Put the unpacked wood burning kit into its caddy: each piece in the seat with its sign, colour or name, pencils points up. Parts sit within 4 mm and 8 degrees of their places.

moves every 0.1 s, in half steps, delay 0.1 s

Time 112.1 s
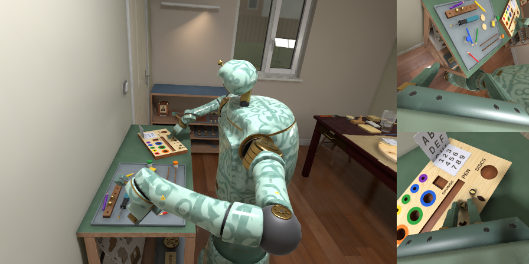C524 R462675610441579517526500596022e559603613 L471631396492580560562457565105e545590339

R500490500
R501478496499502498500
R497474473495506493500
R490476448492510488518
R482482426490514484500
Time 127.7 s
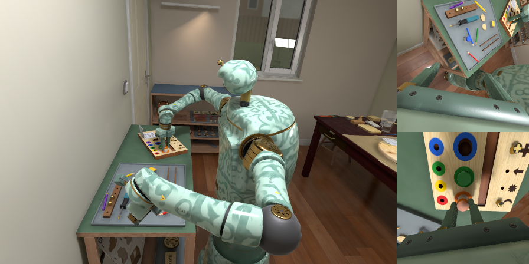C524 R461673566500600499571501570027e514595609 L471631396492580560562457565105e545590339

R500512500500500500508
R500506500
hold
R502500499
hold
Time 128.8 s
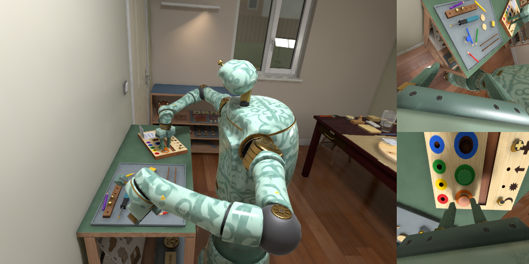C524 R461671563500600499571501570035e513594608 L471631396492580560562457565105e545590339

R495490402500506500500
R496496393500506500500
R495498391500506500500
R498498393498506501500
R496498393498506501500
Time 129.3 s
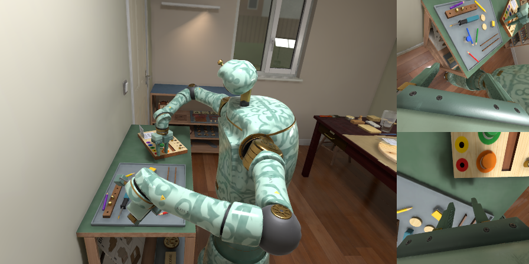C524 R459668537500600500575500566040e495593597 L471631396492580560562457565105e545590339

R496498393498506501500
R495498391498508501500e436502416
R496498393498508501500
R496496393498506501500
R496496393500506500500
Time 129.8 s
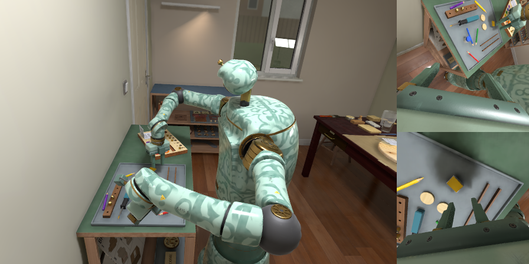C524 R458667507500600500580500560040e476593575 L471631396492580560562457565105e545590339

R496498393500506500500
R494498394498506501500
R494498394498506501500
R496496393498506501500
R496496393499506503500
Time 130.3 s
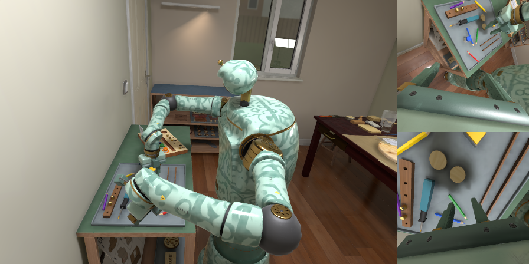C524 R457667478500600500583500556040e467596547 L471631396492580560562457565105e545590339

R494498398499506503500
R493500403498506501500
R497502418498506501500
R496506436
R497510461499502503500
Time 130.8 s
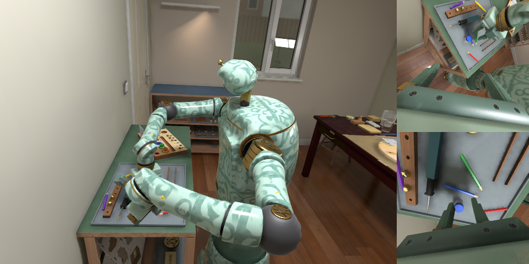C524 R456667451500600500586499550040e468598520 L471631396492580560562457565105e545590339

R498512482
R496508495
hold
R500500500500500500500
hold
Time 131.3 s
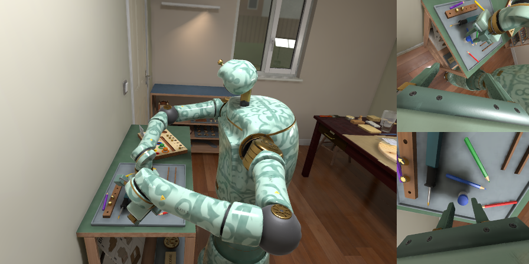C524 R455669445500600500587500550040e470600514 L471631396492580560562457565105e545590339

hold
R501498502
hold
hold
hold
R501506502
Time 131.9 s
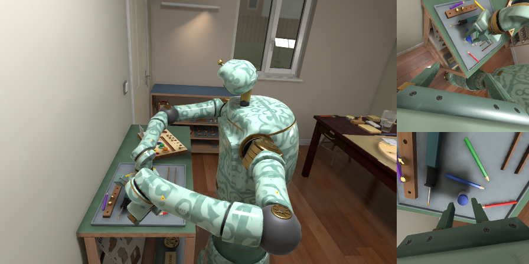C524 R455669445500600500587500549040e470600514 L471631396492580560562457565105e545590339

R501516502
R501522502
R500522500
R500518500
R501512502
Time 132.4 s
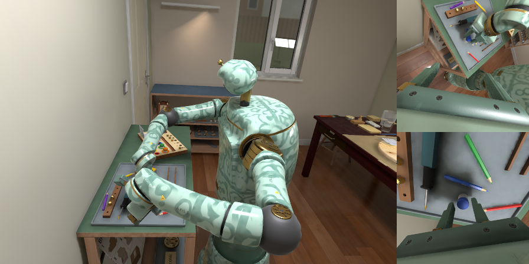C524 R455674445500600500587500549040e470602513 L471631396492580560562457565105e545590339

R501506502
hold
hold
R502498499500500500485
hold
hold
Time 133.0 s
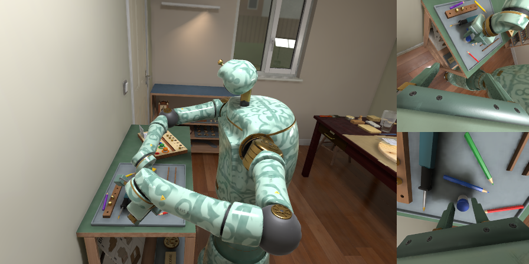C524 R455675445500600500587500549027e470603513 L471631396492580560562457565105e545590339

hold
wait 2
R501488502
R500476506
R500466530
R498462556
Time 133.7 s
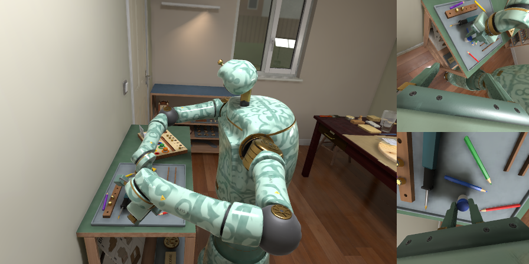C524 R455672446500600500587500549026e470602514 L471631396492580560562457565105e545590339

R493470583e482482587
R494480602 L501498502
R495488612
R495490612
R495492612
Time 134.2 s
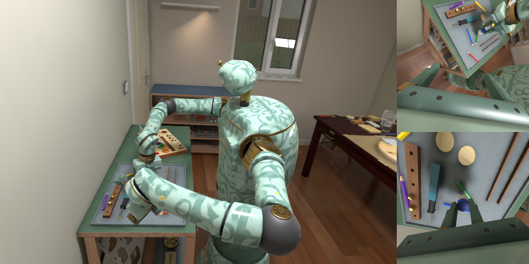C524 R453666471499600500587501549026e466596538 L471631396492580560562457565105e545590339

R495494612
R495494612
R495492612
R495492612
R495492612
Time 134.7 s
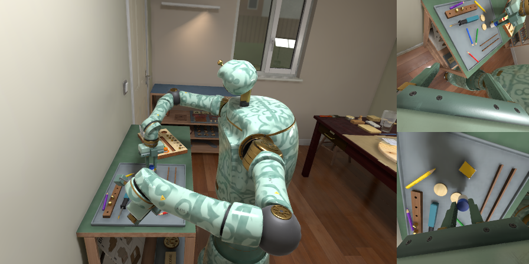C524 R452664502499600499587501549026e472592566 L471631396492580560562456565105e545590339

R493494613
R493494613
R494492610
R494492610
R495492612
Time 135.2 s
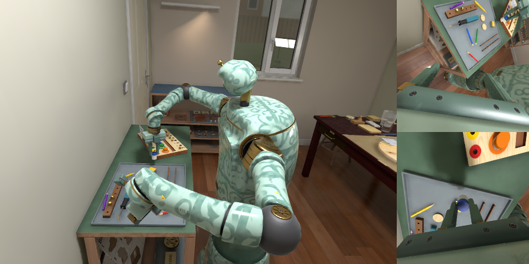C524 R450662532499600499587501550026e487590589 L471631396492580560562456565105e545590339

R495492612502500499500
R493494613
R493492611
R494492610
R494496610
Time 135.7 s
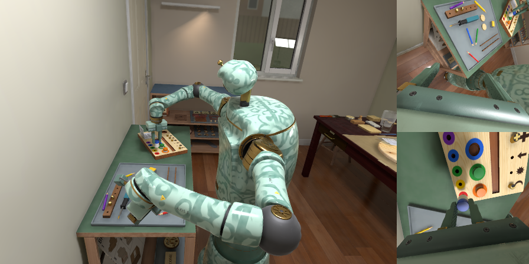C524 R449660563500600499587501550026e505591603 L471631396492580560562457565105e545590339

R494506608
R495516599
R495530576
R496540550
R498536524
